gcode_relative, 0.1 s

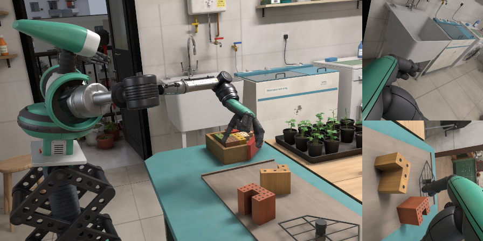R 513 -512 946, -45 -30 -84, 55 -83 0, 96, tips 15 -12 123, 23 104 125, 7 106 125, -10 40 66, -21 39 60. L 323 485 1175, 76 -47 -45, -50 -87 7, 96, tips 15 12 123, 21 -106 124, 4 -106 125, -13 -107 122, -28 -104 102. Base. Camera -53 -1352 1324, 38 88 -28, 90 -42 -8

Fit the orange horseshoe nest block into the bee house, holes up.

T1 G91 G1 X-6.9 Y-22.6 Z-1.2 A0.9 B-0.8 C-3.8 S96.0
